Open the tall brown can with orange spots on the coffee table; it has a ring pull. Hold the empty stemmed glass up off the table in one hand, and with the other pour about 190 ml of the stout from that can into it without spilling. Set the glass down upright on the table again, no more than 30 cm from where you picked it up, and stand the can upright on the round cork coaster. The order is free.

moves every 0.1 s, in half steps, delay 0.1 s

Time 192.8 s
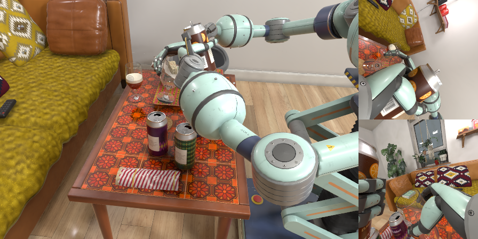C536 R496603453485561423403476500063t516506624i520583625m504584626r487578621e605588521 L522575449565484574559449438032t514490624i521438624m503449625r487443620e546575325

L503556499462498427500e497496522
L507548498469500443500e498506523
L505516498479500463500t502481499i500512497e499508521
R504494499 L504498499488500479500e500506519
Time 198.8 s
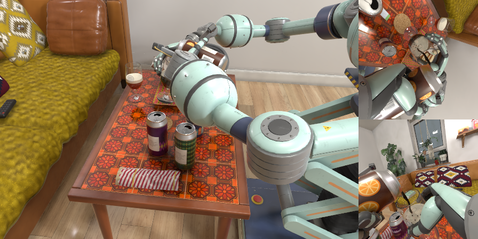C536 R496603453485561423403476500063t515506624i520583625m504584625r487578621e605588521 L521581450548472583503406466030t514489623i522439625m503449626r488443620e545571330

L503496499499500497500
hold
L504496499497500497500
hold
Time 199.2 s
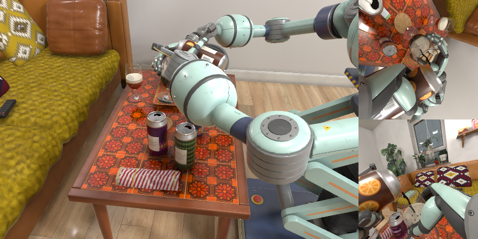C536 R496603453485561423403476500063t515506624i520583625m504584625r487578621e605588521 L521581450547471583502406466030t514489623i522439625m503450626r488443620e545571330

hold
hold
hold
hold
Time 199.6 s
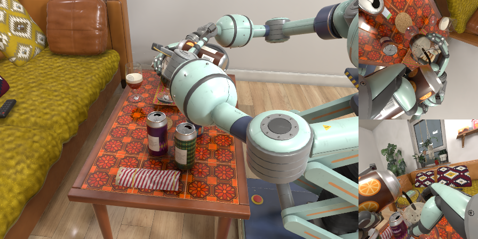C536 R496603453485561423403476500063t515506624i520583625m504584625r487578621e605588521 L521580450547472584501406467030t514489623i522439625m503450626r488443620e544571330

hold
hold
hold
L502496501499500497500
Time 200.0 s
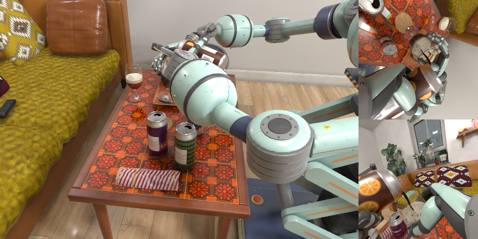C536 R496603453485561423403476500063t515506624i520582625m504584625r487578621e605588521 L521580450547472583501406467030t514489623i522439625m503450626r488443620e544571330

L502494501498500495500
L503494499496500494500
L503494499496498494500
Le500514517
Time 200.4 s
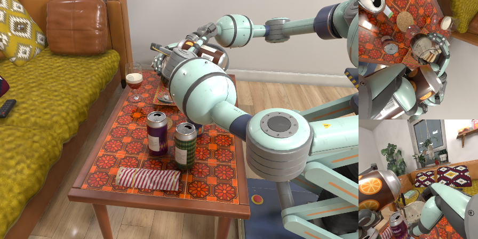C536 R496603453485561423403476500063t515506624i520582625m504584625r487578621e605588521 L521580450546471584498405469030t514489623i522439625m503450626r488443620e544570331

L503494499497500497500
L503494499496500494500
L502494501499500497500
L506504500506500513500
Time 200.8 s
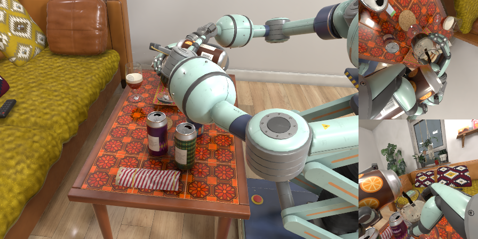C536 R496603453485561423403476500063t515506624i520582625m504584625r487578621e605588521 L520579450545471585495405470030t514489623i522439625m503450626r488443620e544571331

L510510497512500527500
L508514496516500533500
L508512496517500536500
L507514498517500536500
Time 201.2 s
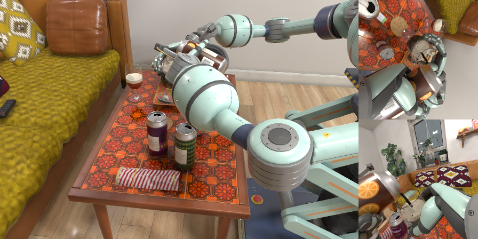C536 R496603453485561423403476500063t515506624i520582625m504584625r487578621e605588521 L521582449550472582513409461030t514489623i522439625m503450626r488443620e545574329

L508516496517500536500
L510520495516500533500
L515520494516500533500
L520514492517500536500
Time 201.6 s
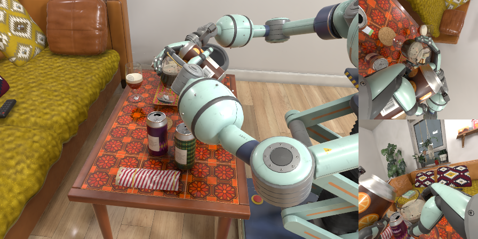C536 R496603453485561423403476500063t515506624i520582625m504584625r487578621e605588521 L523587448558477578538423449030t514489623i522439625m503450626r488443620e548584326

L522506491517500536500
L523502489516500533500
L522502491515500531500
L515500494510500520500
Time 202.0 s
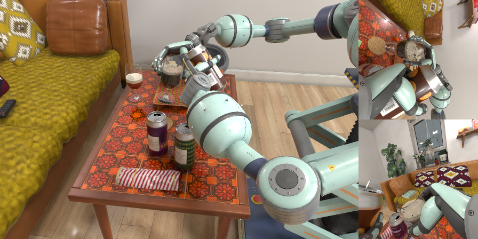C536 R496603453485561423403476500063t515506624i520582625m504584625r487578621e605588521 L527589446563482576554440441030t514489623i522439625m503450626r488443620e551589323

L507498498
hold
hold
hold
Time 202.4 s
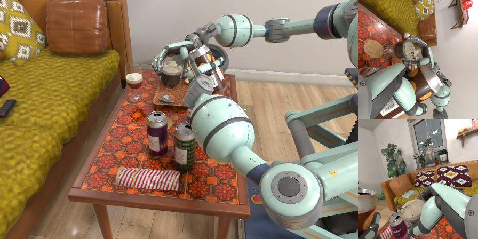C536 R496603453485561423403476500063t515506624i520582625m504584625r487578621e605588521 L528590446564483575557445439030t514489623i522439625m503450626r488443620e553592322

hold
hold
hold
hold
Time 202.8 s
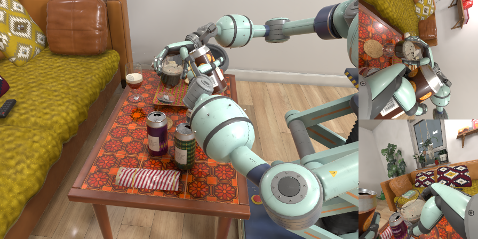C536 R496603453485561423403476500063t515506624i520582625m504584625r487578621e605588521 L528590446564483575557445439030t514489623i522439625m503450626r488443620e553592322

hold
hold
hold
hold
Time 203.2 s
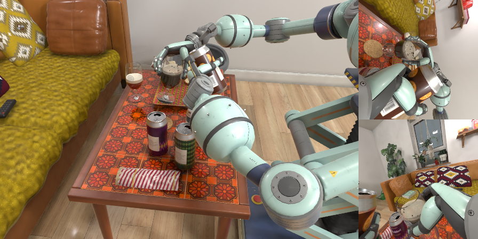C536 R496603453485561423403476500063t515506624i520582625m504584625r487578621e605588521 L528590446564483575557445439030t514489623i522439625m503450626r488443620e553592322

R497498501500504500500 L508502488501498504500
R489502502498510499500 L516508474503494510500e512514477
R479510505497520497500 L523518453507490517500e527526454
R470514507497528497500 L528524438510488525500e540538440
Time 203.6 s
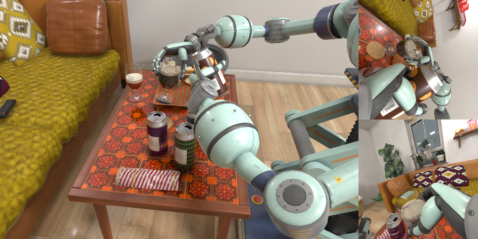C536 R494604454482561423403477505063t515506624i520582625m504584625r487578621e604589521 L530591442562485577561449440030t514489623i522439625m503450626r488443620e554593319

R463518508494532498500 L534532427512484527500e554548430
R461518508494534498500 L535534423513484530500e566552432
R459518507494536498500 L538534422513484530500e577558438
R459518507492536497500 L538534422513484530500e589562446
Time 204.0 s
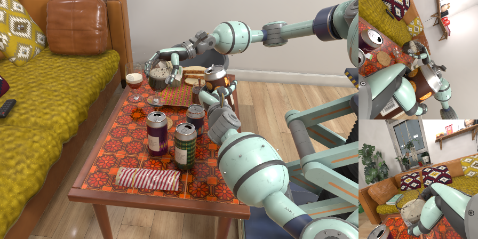C536 R483609456463558428407480532062t515506624i520582626m504584625r487578621e601594516 L537600425555491583579472445030t514490623i522439625m503450626r488443620e569604298

R459520507493536495500 L538538422513484530500e602568457
R459518507494536498500 L534536427514486528500e607568472
R458518506494536498500 L531544441511488523500e602568493
R458520506492536497500 L524554455509490518500e592562511
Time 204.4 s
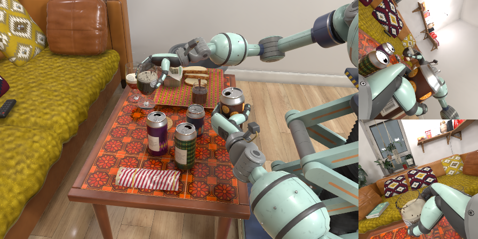C536 R473614458446556437419485556062t515506624i520582626m504584625r487578621e596605504 L544609409546493588588493453030t514490623i522439625m503450626r488443620e592617289

R457518508492536497500 L516566474506494513500e570554529
R457520508493538495500 L510576489e548546540
R458520506495538496500 L505578498e531538545
R458518506494536498500 L502572501e519532543
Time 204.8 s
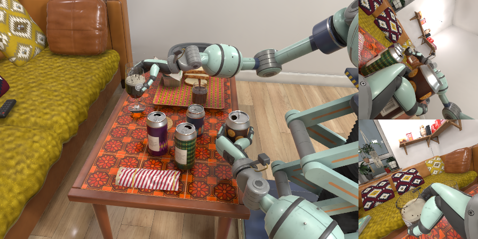C536 R463618461434555449434491575062t515506624i520582626m504584625r487578621e591611493 L545623405544493589590500456030t514490623i522439625m503450626r488443620e604625293

R458518506494534498500 L504558501e509524535
R462520506495534496500 L504544501e503516527
R469520504495530496500 L503526499e497508520
R476526502496522499500 L503512499e493504514
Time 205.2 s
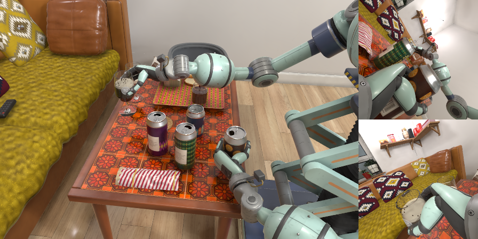C536 R454624463424555464455496589062t515506624i520583626m504584625r487578621e583613477 L545635406544493589590500455030t514490623i522439625m503450626r488443620e609630299

R487528502498514499500 Le490502509
R497526501 L502498501
R502514501
R504506501
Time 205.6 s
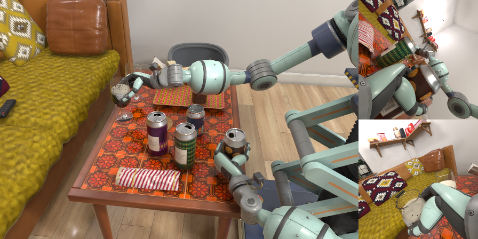C536 R450630463422555470462497593062t515506624i520583626m504584625r487578621e580612470 L545636406544493589590499455030t514490623i522439625m503450626r488443620e609630300

hold
hold
hold
R504496499
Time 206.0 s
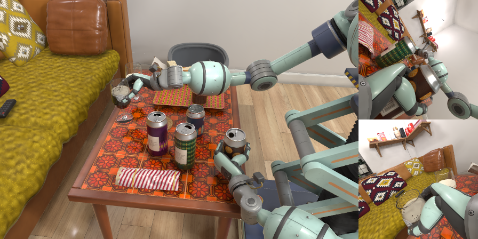C536 R450631463422555470462497593062t515506624i520583626m504584625r487578621e580612469 L545636406544493589590499455030t514490623i522439625m503450626r488443620e609630300

R504498501 L502500501
R504500501 L502504501
R504500499 L503504499
R504496499 L503496499
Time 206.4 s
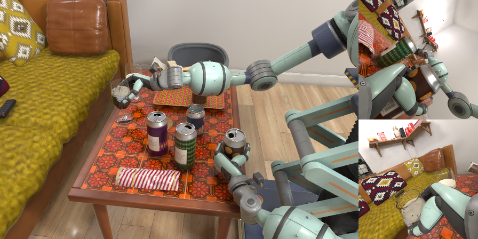C536 R450632464422555470462497593062t515506624i520583626m504584625r487578621e580612469 L545637406544493589590500455030t514490623i522439625m503450626r488443620e609631301

hold
hold
hold
hold
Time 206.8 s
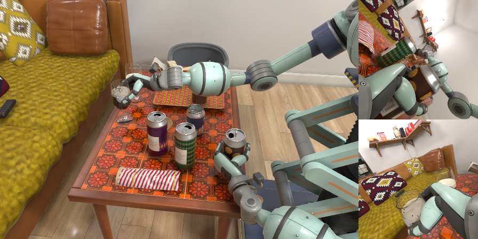C536 R450632464422555470462497593062t515506624i520583626m504584625r487578621e580612469 L545637406544493589590499455030t514490623i522439625m503450626r488443620e609631300

hold
hold
L503498499
R504498499 L503502499
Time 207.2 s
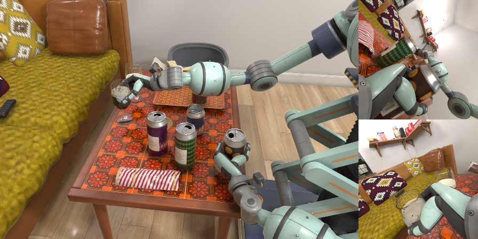C536 R450632464422555470462497593062t515506624i520583626m504584625r487578621e580612469 L545637406544493589590499455030t514490623i522439625m503450626r488443620e609631300

R504500499 L502504501
R504494499 L503496499
Rt503523498
hold
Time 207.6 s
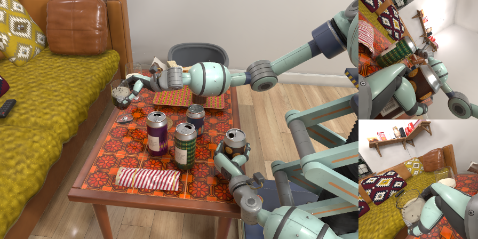C536 R450632463422555470462497593062t515506624i520583626m504584625r487578621e580612469 L546637405544494589590499455030t514490623i522439625m503450626r488443620e610630300

hold
hold
Lt500480499
L502498501
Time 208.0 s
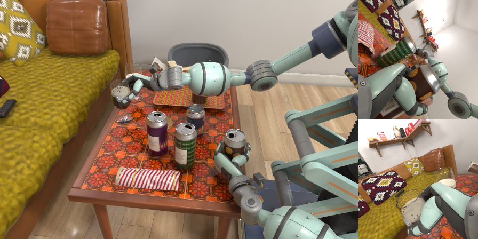C536 R450632463422555470462497593062t516506624i520583626m504584625r487578621e580612469 L546637405544493589590499455030t514490623i522439625m503450626r488443620e610631300

R504498499 L502500501
R504500499 L502502501
R504496499 L503496499
L503496499
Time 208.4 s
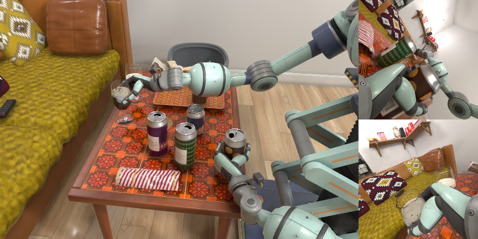C536 R450633463422555470462497593062t516506624i520583626m504584625r487578621e580612469 L546637406544493589590500455030t514490623i522439625m503450626r488443620e610631301

hold
hold
Rt501523498r500498500
hold
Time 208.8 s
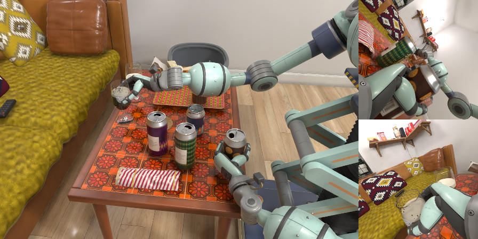C536 R450633463422555470462497593062t516506624i520583626m504584625r487578621e580612469 L546637406544493589590499455030t513490623i522439625m503450626r488443620e610631300

hold
Lt502480498
R504498499
R504500499
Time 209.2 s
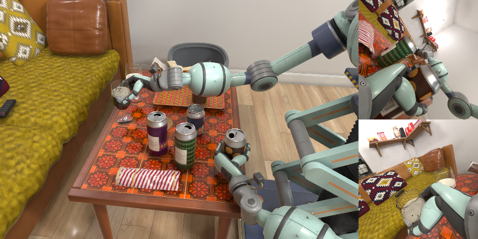C536 R450633463422555470462497593062t515506624i520583626m504584625r487579621e580612469 L546637406544493589590499455030t514489623i522439625m503450626r488443620e610631300

R504502499
R504502499
R504496499
hold
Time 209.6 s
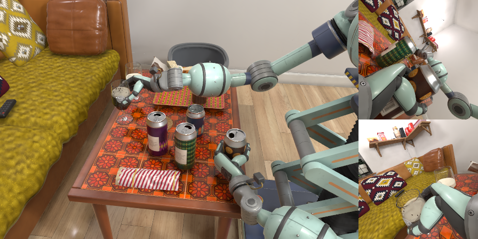C536 R450633464422555470462497593062t516506624i520583626m504584625r487578621e580612469 L546637406544493589590499455029t514489623i522439625m503450626r488443620e610631300

hold
Rt499523498r501497500
hold
hold
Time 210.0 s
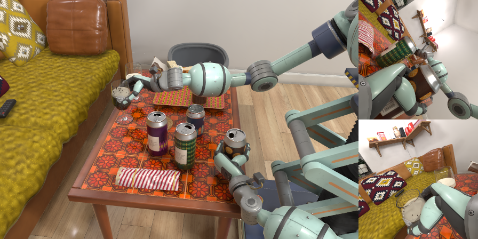C536 R450633463422555470462497593062t516506624i520583626m504584625r487578622e580612469 L546637406544493589590499455029t514489623i522439625m503450626r488443620e610631300

hold
Rt500517499i500490499m500495499r500498500 L503502499t502486500i499509498m501507497
Rt500506500i500497500m500498500r500499500 Lt501495500i500503499m500502499
Rt500499500i500501500m500501500r500501500 Lt499500500i500499500m500499500
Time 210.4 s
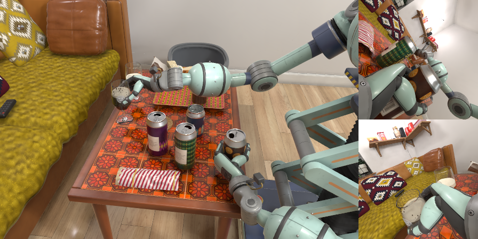C536 R450633463422555470462497593063t516506624i520583626m504584625r487579622e580612469 L546637406544493589590500455030t514489623i522439625m503450626r488443620e610631300

Lt499500500r500499500
Ri500501500m500501500r500501500 Lr500498500
Rt500499500i500501500m500501500r500501500 Lt500500499i500501499m500500499r500498500
Rt500497500i500503500m500503500r500504500 Lt499502499i500499499m500498499r500496500
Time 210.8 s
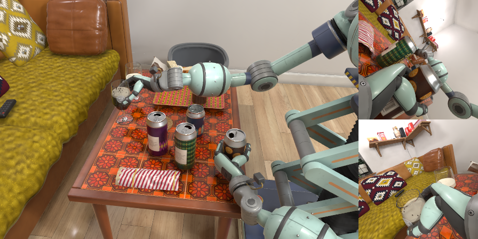C536 R451633463422555470462497593067t516504624i520585626m504586626r487580622e580612469 L546637406544494589590499455035t514491623i522436625m503447627r488442620e610631300

Rt500494500i500509500m500508500r500510500 Lt500505500i500492500m500492500r500491501
Rt500492500i500511500m500510500r501516499 Lt500508501i499484500m500485499r500486501
Rt499491500i500511500m500511500r501517500 Lt500510501i499480500m501483499r500482501
Rt499491499i500507500m500510500r500514500 Lt501509501m501482499
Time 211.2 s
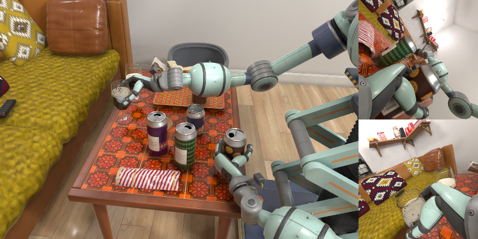C536 R450633463422555470462497593084t516496624i520595626m504595626r487593622e580612469 L546637405544494589590499455053t514498623i521424625m503436626r488430622e610631300

Rt500493499i500509499m500510500 Lt501508501i500490500m501480500r500486500
Rr500506500 Lt501508499i500492500m500481500r499485500
Lt500509498i500491500m500483500r499485500
Lt500507498i500490501m500486500r500487500
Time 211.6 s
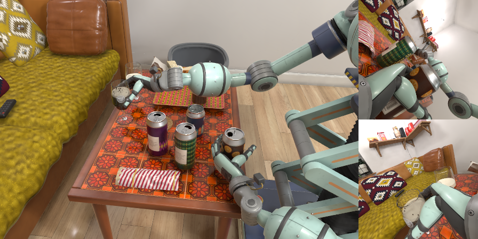C536 R451633463422555470462497593096t515488623i521605625m504606626r488606622e580612469 L546637405544493589590499456087t515511623i521408625m504410625r487408622e610631300

Lt500505498i500490500m500488500r500489500
Lm500489500r500491500
Li500494499m500492500r500492500
Lt500499500
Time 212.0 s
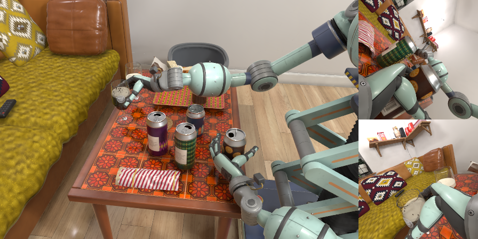C536 R451633463422555470462497593096t515488623i521604625m504606626r488607622e580612469 L546637405544493589590499455096t515515622i521398625m504396626r487397622e610631300

hold
Lt500497501
Lt500496501
Lt501496501
